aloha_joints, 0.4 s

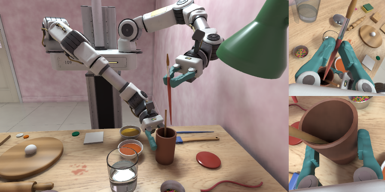R joints -29 98 44 55 21 -47 124, 518 275 57, 82 37 -44, 42 -91 0, 60. L joints 73 69 60 90 17 45 -102, 551 278 271, 52 -75 -40, -80 -60 8, 6. Torso joints 714. Camera 956 170 380, -93 9 -35, 9 100 1
[1.279, 1.207, 1.051, 1.577, 0.301, 0.778, -1.777, 0.09, -0.506, 1.712, 0.764, 0.960, 0.367, -0.813, 2.167, 0.83, 0.714]

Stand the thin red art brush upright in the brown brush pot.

[1.276, 1.253, 1.059, 1.575, 0.313, 0.752, -1.801, 0.06, -0.509, 1.715, 0.764, 0.952, 0.369, -0.811, 2.164, 0.70, 0.714]
